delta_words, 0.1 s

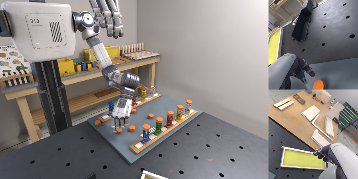R -77 41 467, 0 100 0, 65 0 -76, 96, tips 15 -12 123, 21 106 124, 4 106 125, -13 107 122, -28 104 102. L -67 474 591, 0 100 -1, 34 1 94, 27, tips 15 -18 125, 15 -76 125, 6 -44 74, -10 -40 66, -21 -40 60. Base. Camera 1378, 0 43 90, 100 -1 0

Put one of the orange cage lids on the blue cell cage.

R right 0t500500500 L down 11 away 1 tipaway 1 close 7t500495500i500505500m499501501r500500500l500500500 B500500500
